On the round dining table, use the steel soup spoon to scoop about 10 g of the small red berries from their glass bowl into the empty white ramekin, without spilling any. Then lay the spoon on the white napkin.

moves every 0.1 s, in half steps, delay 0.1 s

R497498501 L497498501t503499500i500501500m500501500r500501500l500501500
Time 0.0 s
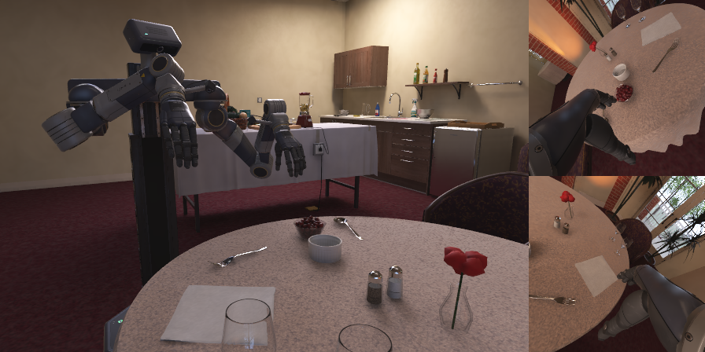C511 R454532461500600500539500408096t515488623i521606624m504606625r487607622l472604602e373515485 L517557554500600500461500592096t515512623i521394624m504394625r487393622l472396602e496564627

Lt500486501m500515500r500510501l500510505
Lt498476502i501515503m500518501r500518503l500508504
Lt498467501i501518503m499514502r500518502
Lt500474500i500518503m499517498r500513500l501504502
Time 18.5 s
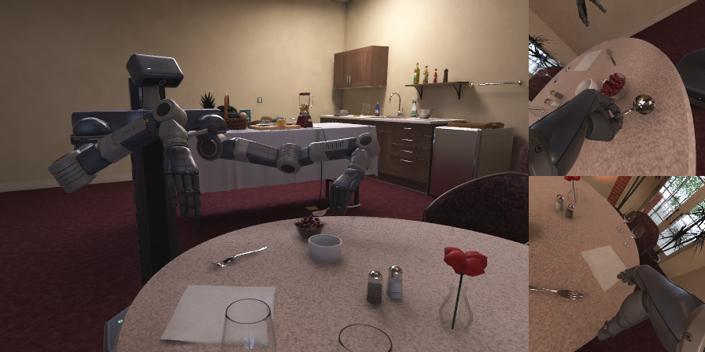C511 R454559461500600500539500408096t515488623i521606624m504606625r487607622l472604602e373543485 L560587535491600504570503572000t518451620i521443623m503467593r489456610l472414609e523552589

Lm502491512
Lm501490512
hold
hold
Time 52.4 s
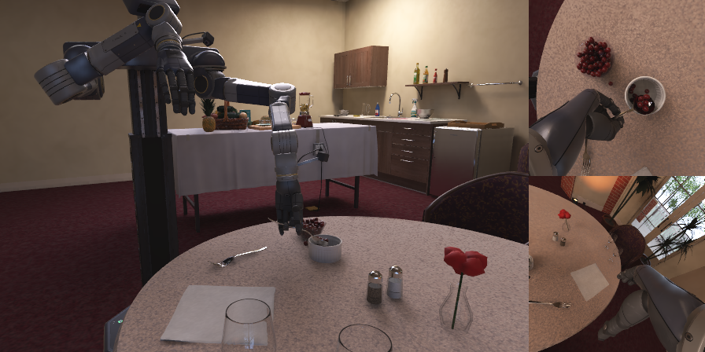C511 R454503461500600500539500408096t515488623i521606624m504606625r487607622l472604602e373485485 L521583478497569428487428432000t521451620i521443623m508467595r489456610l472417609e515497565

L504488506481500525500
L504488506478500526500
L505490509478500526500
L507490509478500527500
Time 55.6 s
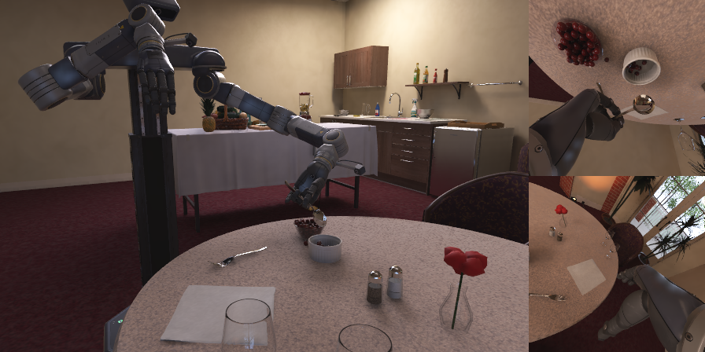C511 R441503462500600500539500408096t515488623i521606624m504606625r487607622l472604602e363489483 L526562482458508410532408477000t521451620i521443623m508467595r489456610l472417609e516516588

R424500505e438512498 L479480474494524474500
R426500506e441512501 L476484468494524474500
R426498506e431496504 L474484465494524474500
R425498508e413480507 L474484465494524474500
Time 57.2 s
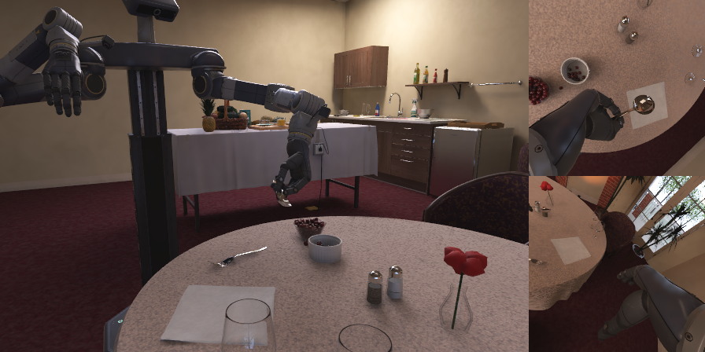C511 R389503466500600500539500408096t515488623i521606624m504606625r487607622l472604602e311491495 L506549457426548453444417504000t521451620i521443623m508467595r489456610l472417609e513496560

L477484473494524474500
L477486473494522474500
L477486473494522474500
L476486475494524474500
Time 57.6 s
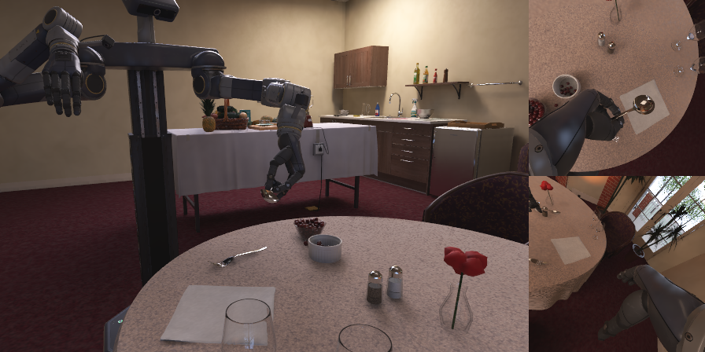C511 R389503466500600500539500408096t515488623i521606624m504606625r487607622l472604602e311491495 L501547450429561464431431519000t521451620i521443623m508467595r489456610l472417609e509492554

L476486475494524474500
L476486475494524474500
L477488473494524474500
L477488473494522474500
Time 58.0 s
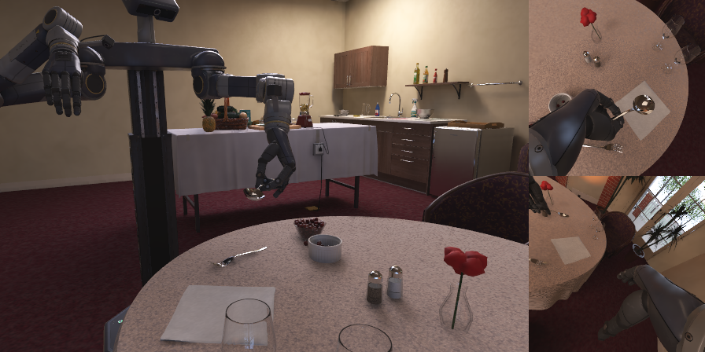C511 R389503466500600500539500408096t515488623i521606624m504606625r487607622l472604602e311491495 L497544444437573474423447536000t521451620i521443623m508467595r489456610l472417609e505488548

L476488475494522474500
L475488477494524474500
L475488477494524474500
L476490475494524474500
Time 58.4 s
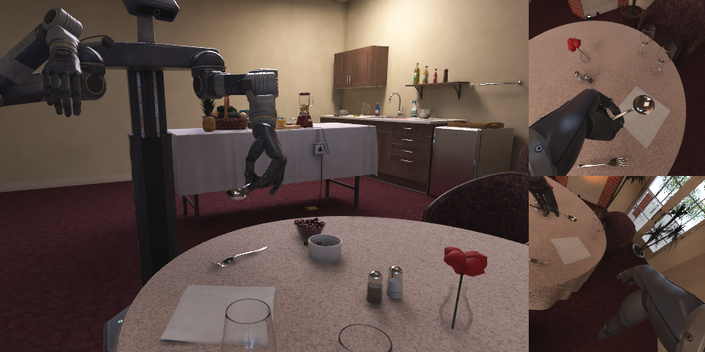C511 R389503466500600500539500408096t515488623i521606624m504606625r487607622l472604602e311491495 L492543438449584481422465552000t521451620i521443623m508467595r489456610l472417609e500486543

L474490474494524474500
L473490476494524474500
L475492477494524474500
L476492475494522474500
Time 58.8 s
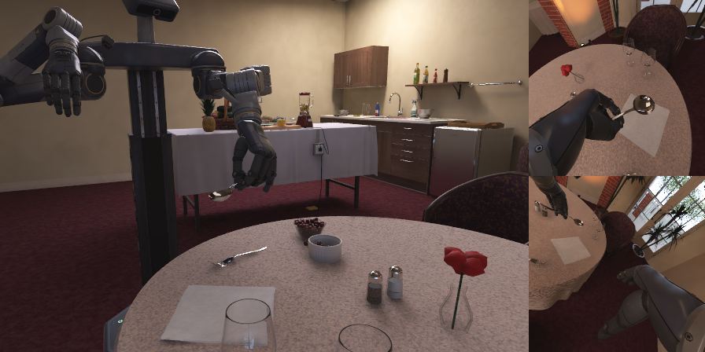C511 R389503466500600500539500408096t515488623i521606624m504606625r487607622l472604602e311491495 L487541432464592485428483567000t521451620i521443623m508467595r489456610l472417609e494484538

L475492477494522474500
L475490477494524474500
L475492477494524474500
L476494479493524475500
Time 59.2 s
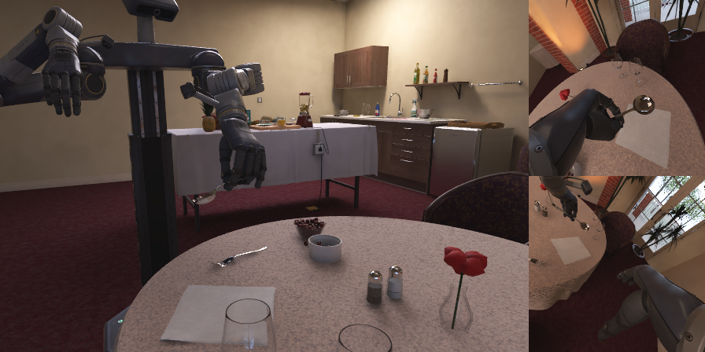C511 R389503466500600500539500408096t515488623i521606624m504606625r487607622l472604602e311491495 L482540426481597486440500580000t521451620i521443623m508467595r489456610l472417609e488482534

L481494483493518480500
L487496490495512485500
L493496497497508492500
L497498501499502497500
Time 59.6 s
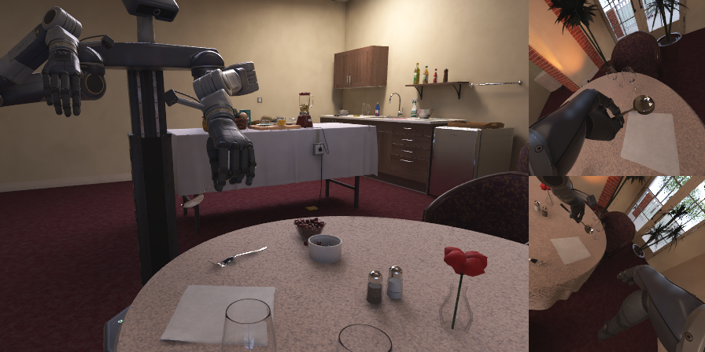C511 R389503466500600500539500408096t515488623i521606624m504606625r487607622l472604602e311491495 L478539422493598484451510587000t521451620i521443623m508467595r489456610l472417609e483482532

hold
hold
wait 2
L502498505
R502498505 L505498509
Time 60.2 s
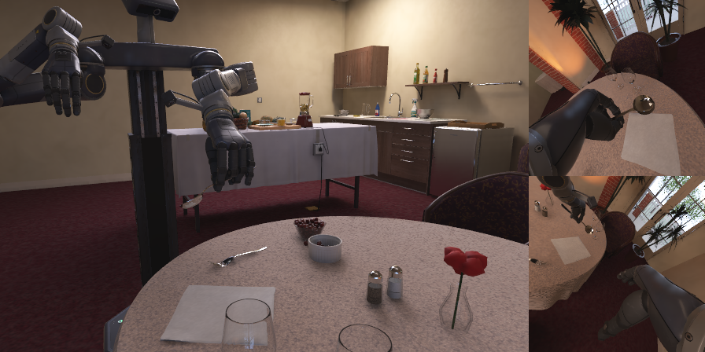C511 R389503466500600500539500408096t515488623i521606624m504606625r487607622l472604602e311491495 L478539422493599484451510587000t521451620i521443623m508467595r489456610l472417609e483482531

hold
hold
R500498504
hold
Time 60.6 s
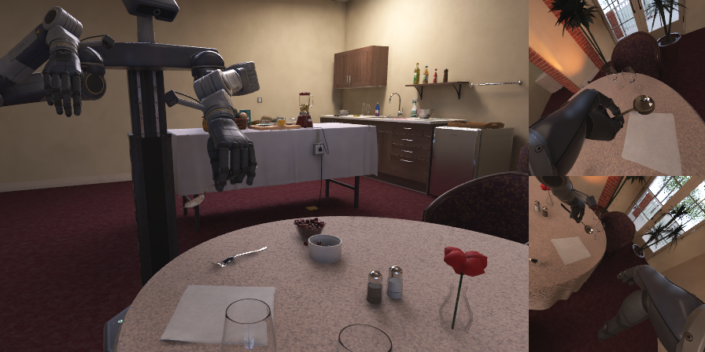C511 R389503466500600500539500408096t515488623i521606624m504606625r487607622l472604602e311491495 L479539423493598484451511587000t521451620i521443623m508467595r489456610l472417609e484482532

hold
R501506503e503510499 L500506504e494510498
R501518503e503520499 L500518504e494522498
R501530503e501532498 L501530503e494534498
R499538502e501542498 L499538502e494544498
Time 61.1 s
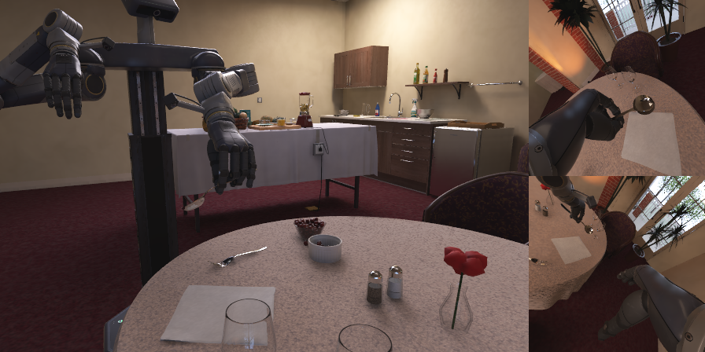C511 R389505466500600500539500408096t515488623i521606624m504606625r487607622l472604602e311493495 L479542423493599484451510587000t521451620i521443623m508467595r489456610l472417609e484484532

R499546502e500550500 L499544502e497552497
R501552503e499550502 L500550504e496552498
R500546504e500544500 L500546504e496544498
R500538504e503542499 L500540504e496542498
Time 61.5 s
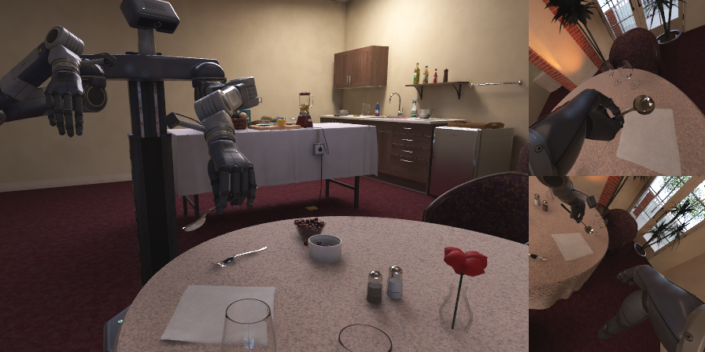C511 R389515466500600500539500408096t515488623i521606624m504606625r487607622l472604602e311503495 L479552422493599484451510587000t521451620i521443623m508467595r489456610l472417609e484494532

R501534503e503538499 L500534504e499542497
R501530503e503532499 L500528504e498536499
R501528503e501530498 L500526504e496532498
R501532503e501536498 L500532504e496538498
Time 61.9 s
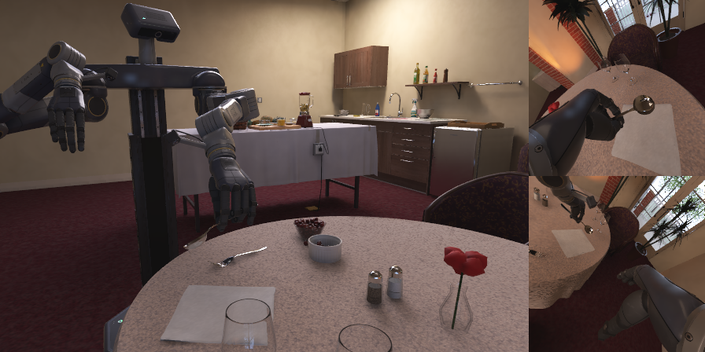C511 R389523466500600500539500408096t515488623i521606624m504606625r487607622l472604602e311511495 L479560423493598484451511587000t521451620i521443623m508467595r489456610l472417609e484502532

R501538503e501540498 L500538504e496542498
R501540503e503542499 L501540503e494544498
R500536504e501538498 L499534502e494540498
R500536504e501538498 L498536504e496542498
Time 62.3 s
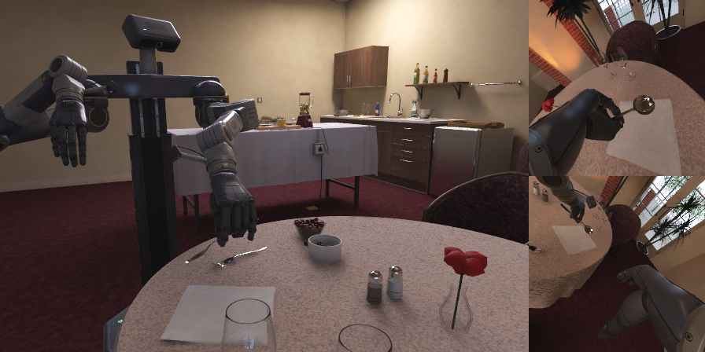C511 R389532466500600500539500408096t515488623i521606624m504606625r487607622l472604602e311520495 L479569423493599484451510587000t521451620i521443623m508467595r489456610l472417609e484511532

R501540503e501544498 L500540504e496546498
R501542503e503546499 L503542503e496548498
R501536503e503538499 L501534503e496540498
R501532503e500534500 L498532504e499538497
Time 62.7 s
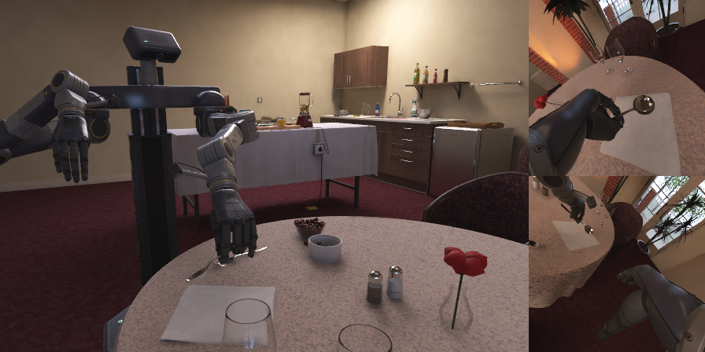C511 R389541466500600500539500408096t515488623i521606624m504606625r487607622l472604602e311529495 L479578423493599484451510587000t521451620i521443623m508467595r489456610l472417609e484520532

R499528502e501530498 L498528504e496534498
R499520502e503526497 L500520504e499530497
R501508503e502514496 Le499518497
hold
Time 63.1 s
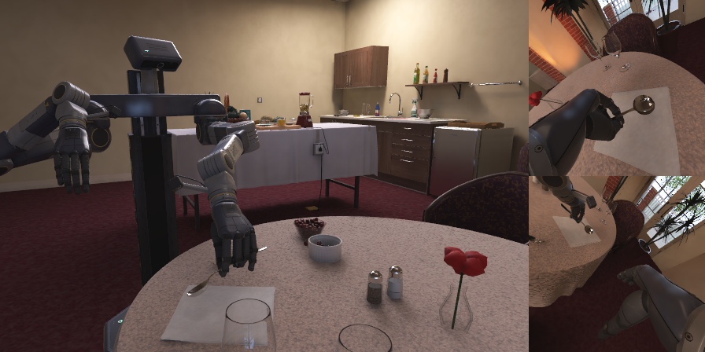C511 R389547466500600500539500408096t515488623i521606624m504606625r487607622l472604602e311536495 L479584423493599484451510587000t521451620i521443623m508467595r489456610l472417609e484527532

hold
hold
L501502503
hold
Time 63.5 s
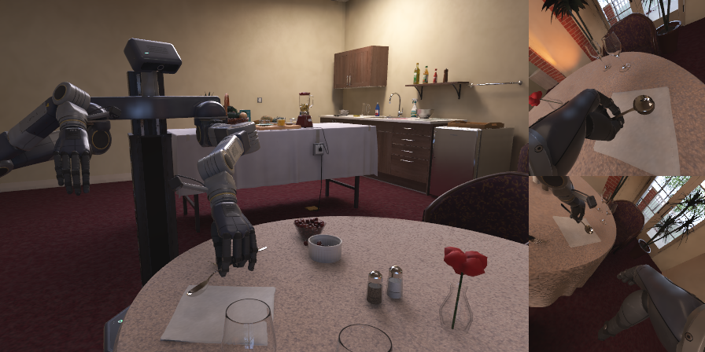C511 R389547466500600500539500408096t515488623i521606624m504606625r487607622l472604602e311536495 L479584423493598484451511587000t521451620i521443623m508467595r489456610l472417609e484527532

hold
hold
L500506504
L500516504
L500520504
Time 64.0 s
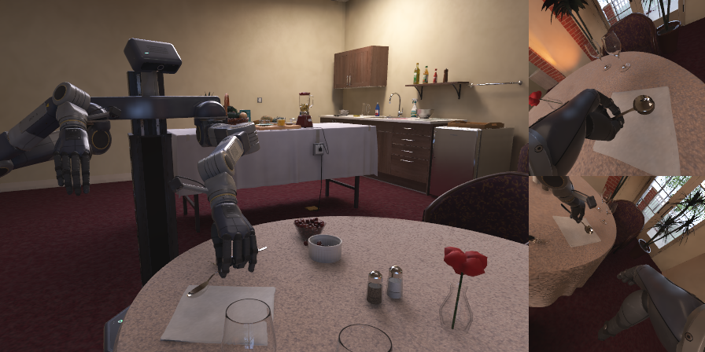C511 R389547466500600500539500408096t515488623i521606624m504606625r487607622l472604602e311536495 L479585423493598484451511587000t521451620i521443623m508467595r489456610l472417609e484527532

L499518502
L499514502
L500510504
hold
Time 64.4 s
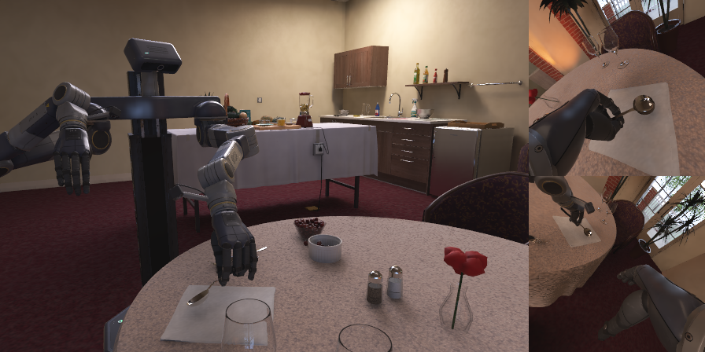C511 R389548466500600500539500408096t515488623i521606624m504606625r487607622l472604602e311536495 L479589423493599484451510587000t521451620i521443623m508467595r489456610l472417609e483530531

L501500503
hold
hold
hold
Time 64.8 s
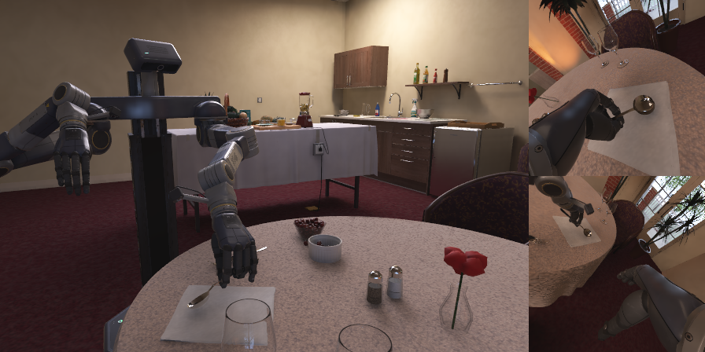C511 R389548466500600500539500408096t515488623i521606624m504606625r487607622l472604602e311536495 L479590422493599484451510587000t521451620i521443623m508467595r489456610l472417609e483530531

hold
Lr499487507
Lr500486508
Lm497490511r501485507
Lm498492509r502484505
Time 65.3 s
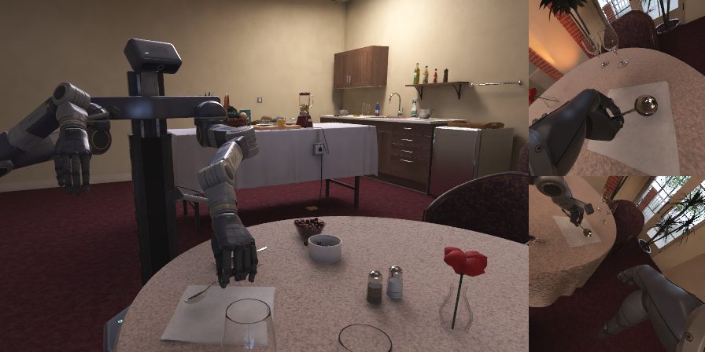C511 R389548466500600500539500408096t515488623i521606624m504606625r487607622l472604602e311536495 L479590422493599484451510587000t520451620i521443623m507464599r488445616l472417609e483530531

Lm499496506r501486503
Lm499500502r499488501
Lm499505495r497491498l500501500
Lm499508490r497499498
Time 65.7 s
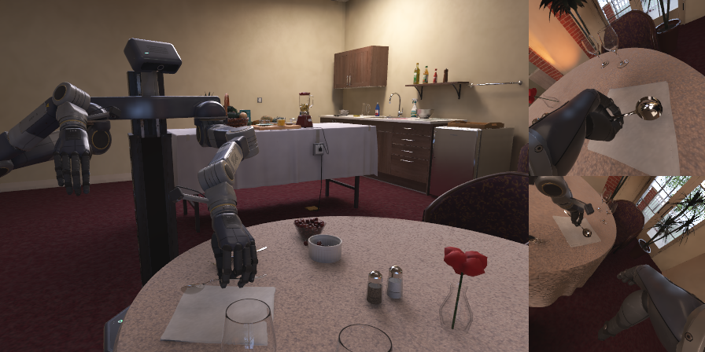C511 R389548466500600500539500408096t515488623i521606624m504606625r487607622l472604602e311536495 L479590422493599484451510587000t519451620i522443623m506461604r489427621l473417609e483530531

Lm498508488r498503499
Lm498507488r500505500
Li499514493m500504491
Lm502499499
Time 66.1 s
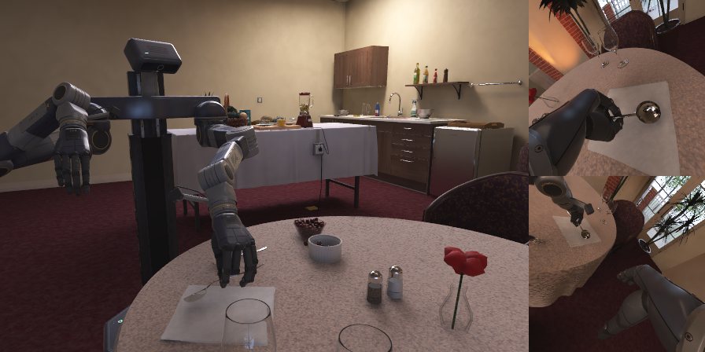C511 R389548466500600500539500408096t515488623i521606624m504606625r487607622l472604602e311536495 L479590422493599484451511587000t518452620i521444623m504469593r486427619l473418609e483530531

Li498514493m503495506
L500500504m501495508r500500501
L500506504m500493511
L500512504m499491512
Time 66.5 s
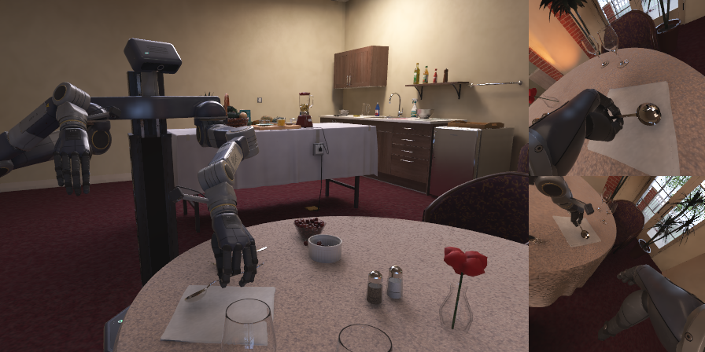C511 R389548466500600500539500408096t515488623i521606624m504606625r487607622l472604602e311536495 L479590423493598484451510587000t519452621i520444622m506468592r487428620l472418609e483530531

L501514503m500491512
L501514503i501514494m500490511l500499500
L498514504m500493508
L498514504m500496504
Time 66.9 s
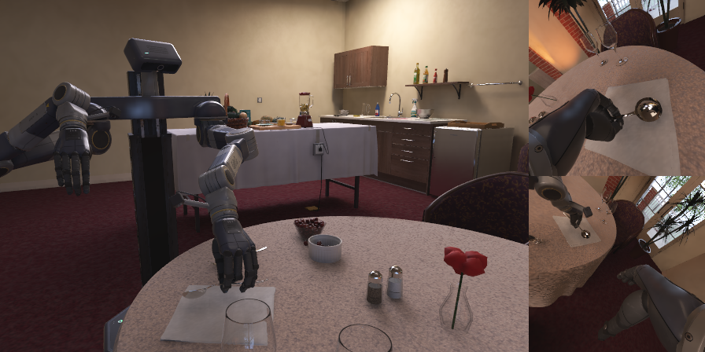C511 R389548466500600500539500408096t515488623i521606624m504606625r487607622l472604602e311536495 L479593423493599484451510587000t519452621i520444623m505463602r487428620l472417609e482532531

Lm501500498
Li498514494m501504493r500501499l500501501
Lm501506490l500502501
Lm501508488
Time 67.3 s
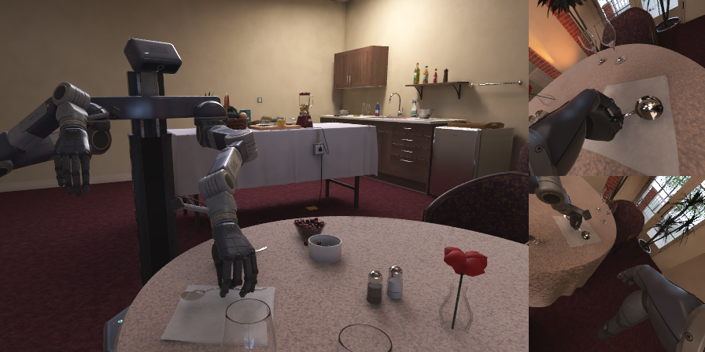C511 R389548466500600500539500408096t515488623i521606624m504606625r487607622l472604602e311536495 L479596423493599484451510587000t518451620i523446622m506462601r487428620l472416609e482533531

Li497513493m500508488l500500499
Lt497513504i498492502m499507488
Lt497526504i498488502m499506489
Li500488502m500500499r500499501
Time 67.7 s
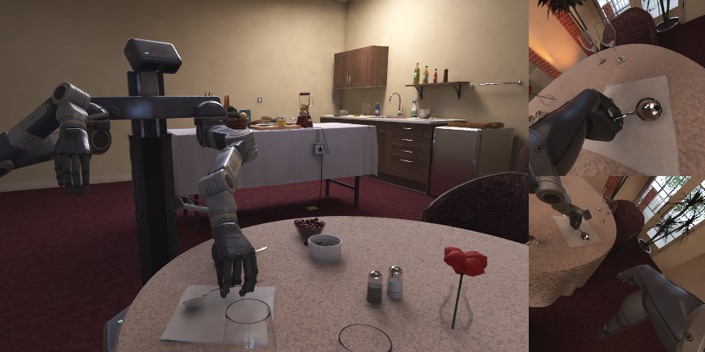C511 R389548466500600500539500408096t515488623i521606624m504606625r487607622l472604602e311536495 L479595423493598484451510587000t518453621i521443623m505467595r487428620l472418609e482533531

Li500489501m501496507
Lr500499501
Li500496500m500497505
hold
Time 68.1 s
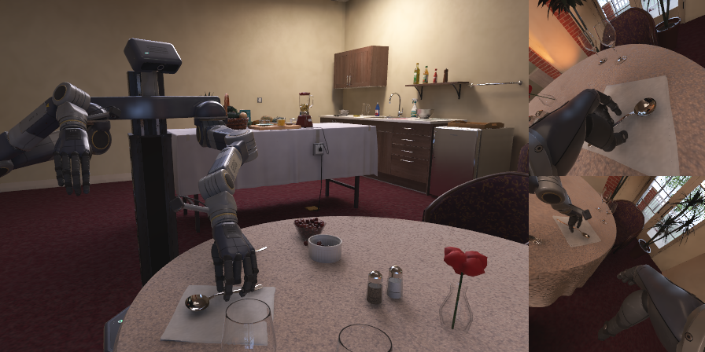C511 R389548466500600500539500408096t515488623i521606624m504606625r487607622l472604602e311536495 L479595423493598484451511587014t515477624i521429625m506466596r487427621l472417609e482533531

Lr501500501
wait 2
L501494503
L501488503
L500478504
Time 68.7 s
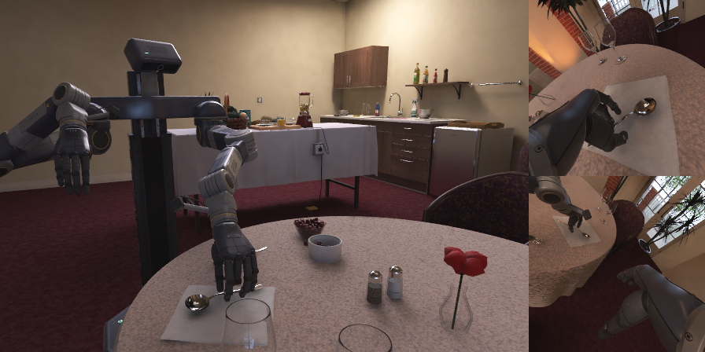C511 R389548466500600500539500408096t515488623i521606624m504606625r487607622l472604602e311536495 L479595423493599484451510587016t515477624i521428625m505465598r488427622l472417609e482533531

L500468504
L500458506
L498450514
L496440529
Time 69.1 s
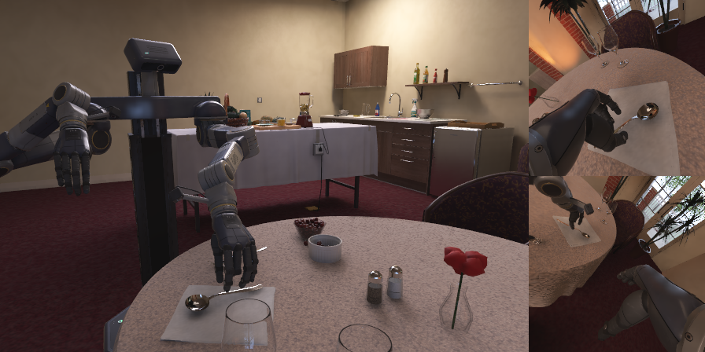C511 R389548466500600500539500408096t515488623i521606624m504606625r487607622l472604602e311536495 L479589423493598484451511587016t515477624i521428625m505465598r488427622l472417609e484529532

L492434544
L490430559
L490430565
L492442555
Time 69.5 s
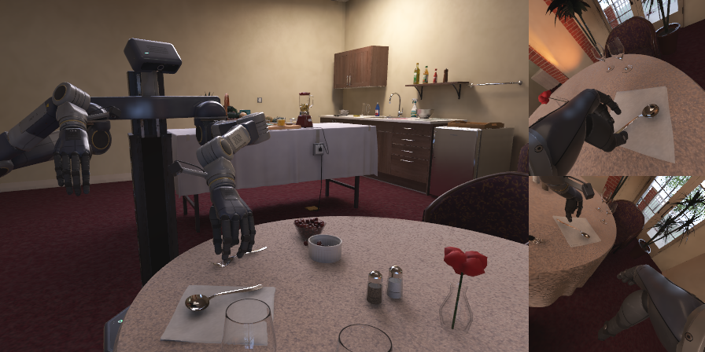C511 R389548466500600500539500408096t515488623i521606624m504606625r487607622l472604602e311536495 L477575431493598484451511587016t515477624i521427625m505465598r488427622l472417609e493518538

L494458539
L496478520
L497492507
hold
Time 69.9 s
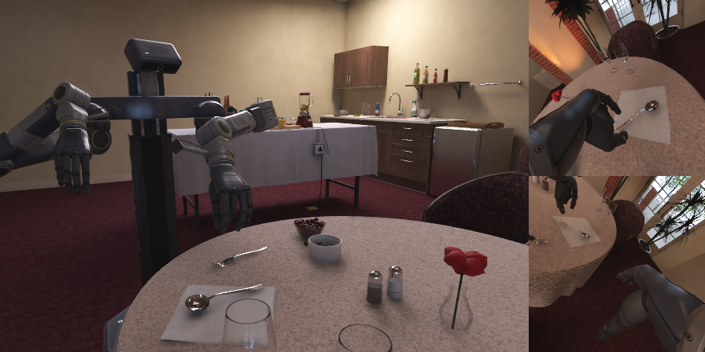C511 R389547466500600500539500408096t515488623i521606624m504606625r487607622l472604602e311536495 L476565440493598484451511587016t515477624i521427625m505465598r488427622l472417609e498511544

hold
hold
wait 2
L500500500
hold
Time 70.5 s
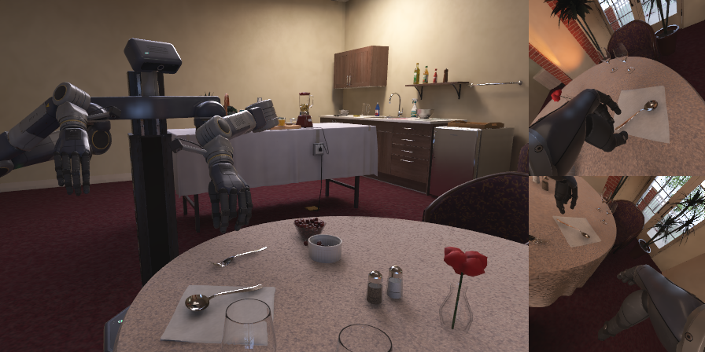C511 R389548466500600500539500408096t515488623i521606624m504606625r487607622l472604602e311536495 L476565440493598484451511587016t515477624i521427625m505465598r488427622l472417609e498510544

hold
hold
hold
hold
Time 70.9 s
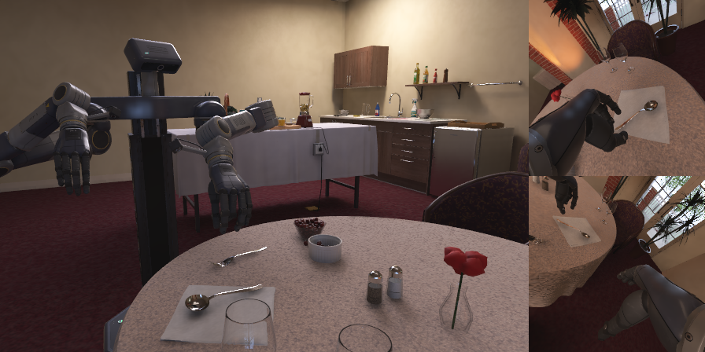C511 R389548466500600500539500408096t515488623i521606624m504606625r487607622l472604602e311536495 L476566440493598484451510587016t515477624i521427625m505465598r488427622l472417609e498511544

hold
hold
hold
hold
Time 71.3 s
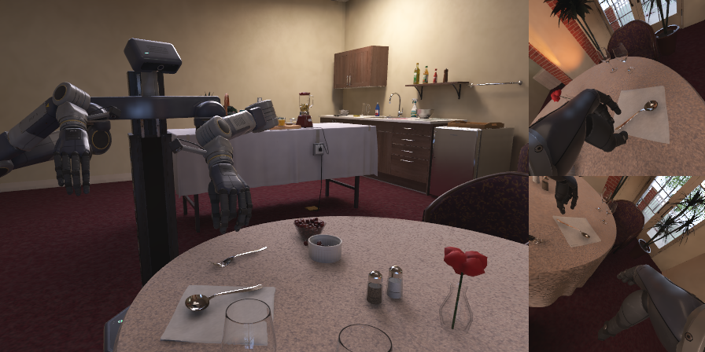C511 R389548466500600500539500408096t515488623i521606624m504606625r487607622l472604602e311536495 L476566440493598484451511587016t515477624i521427625m505465598r488427622l472417609e498511544

done
